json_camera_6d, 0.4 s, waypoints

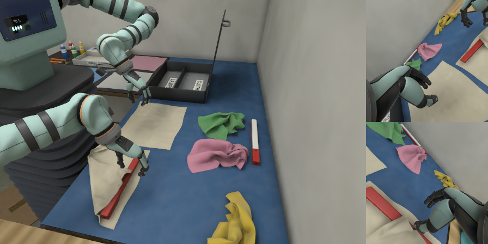R -144 129 603, -12 79 60, 96 24 -13, 44, tips 12 11 104, 18 68 105, 4 68 105. L -164 -74 785, -10 79 60, -96 -23 14, 25, tips 13 -20 104, 17 -58 105, 4 -58 105. Base. Camera 527, 0 -81 -58
{"right": {"position": [-0.144, 0.129, 0.603], "rotation": [0.243, -0.562, 0.790, 0.963, 0.240, -0.126], "gripper": 0.044, "thumb": [0.012, 0.011, 0.104], "index": [0.018, 0.068, 0.105], "middle": [0.004, 0.068, 0.105]}, "left": {"position": [-0.164, -0.074, 0.785], "rotation": [-0.251, 0.562, -0.788, -0.963, -0.228, 0.144], "gripper": 0.025, "thumb": [0.013, -0.020, 0.104], "index": [0.017, -0.058, 0.105], "middle": [0.004, -0.058, 0.105]}, "base": [0.000, 0.000, 0.000]}

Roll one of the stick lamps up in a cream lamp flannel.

{"right": {"position": [-0.156, 0.113, 0.659], "rotation": [0.228, -0.564, 0.794, 0.974, 0.134, -0.185], "gripper": 0.043, "thumb": [0.012, 0.012, 0.104], "index": [0.018, 0.067, 0.105], "middle": [0.004, 0.067, 0.105]}, "left": {"position": [-0.164, -0.074, 0.785], "rotation": [-0.251, 0.562, -0.788, -0.963, -0.228, 0.144], "gripper": 0.025, "thumb": [0.013, -0.020, 0.104], "index": [0.017, -0.058, 0.105], "middle": [0.004, -0.058, 0.105]}, "base": [0.000, 0.000, 0.000]}
